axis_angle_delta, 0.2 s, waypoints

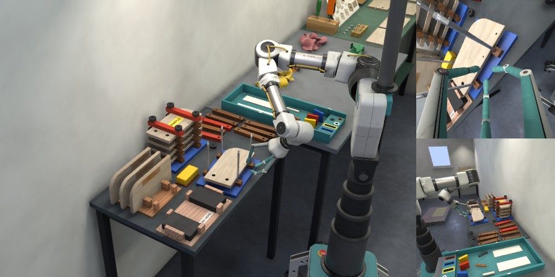R 429 -13 76, 61 -17 -78, -75 20 -63, 34, tips 0 -23 198, 19 13 198, -19 13 198. Base. Camera 250 1748 1437, 17 -80 -57, -98 -20 0

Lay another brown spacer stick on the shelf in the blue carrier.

position: -0.8 -0.1 4.8; rotation: 0.29 0.96 0.00 14.9; gripper: 4.1; thumb: 0.0 -0.4 0.1; index: 0.4 0.0 0.1; middle: -0.4 0.1 0.1
base: 0.0 0.0 0.0
